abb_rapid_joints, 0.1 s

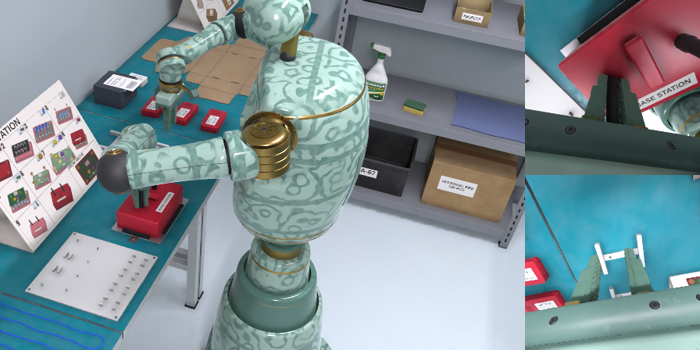R joints 80 56 -91 115 -134 98 38, 412 -251 130, 0 -1 -100, 12 99 0, 30. L joints 87 23 -110 104 100 -83 -124, 396 73 75, -1 0 -100, -80 -60 0, 14. Torso joints 368. Base. Camera -62 1336 1226, 8 -79 -61, -98 -18 10
T_ROB_R: MoveAbsJ [80.1,55.6,-91.1,115.1,-134.0,97.8,37.8], vmax, fine, tool0;
T_ROB_R: g_MoveTo 30.3;
T_ROB_L: MoveAbsJ [86.9,23.0,-109.7,104.5,100.2,-83.2,-124.2], vmax, fine, tool0;
T_ROB_L: g_MoveTo 14.5;
Set_torso [367.9];
Set_base [0.0,0.0,0.0];

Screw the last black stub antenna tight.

T_ROB_R: MoveAbsJ [80.1,55.5,-91.1,115.0,-134.0,97.8,37.8], vmax, fine, tool0;
T_ROB_L: MoveAbsJ [86.8,23.5,-109.6,104.7,99.5,-82.8,-124.5], vmax, fine, tool0;
T_ROB_L: g_MoveTo 29.5;
Set_base [0.1,-0.2,0.0];
